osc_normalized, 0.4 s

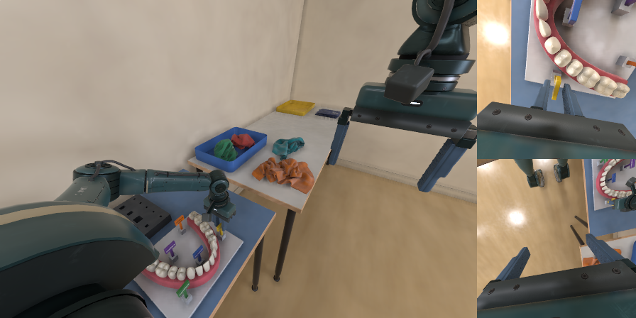R 417 6 493, 0 0 -100, 0 100 0, 110. L 420 359 91, -1 0 -100, -2 100 0, 25. Base. Camera 103 52 650, 70 49 -52, 58 -82 0

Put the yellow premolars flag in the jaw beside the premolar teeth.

[0.000, 0.000, 0.000, 0.000, 0.000, 0.000, -1.00, 0.002, 0.002, 0.353, 0.000, 0.000, 0.000, 0.54, 0.000, 0.000, 0.000]
